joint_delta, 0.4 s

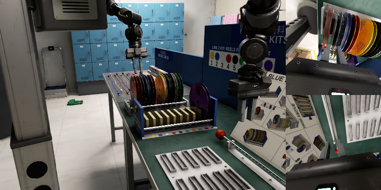R joints 84 48 -119 93 -56 -6 58, 488 -395 142, 0 0 -100, -97 24 0, 22. L joints 86 45 -114 114 -51 -1 51, 428 223 208, -7 -34 -94, 97 -24 1, 20. Torso joints 925. Base. Camera -99 -819 413, 45 85 -28, 88 -47 -3

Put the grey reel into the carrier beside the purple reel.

R500500500499500501499500 L485494498485508495489500 B500500500
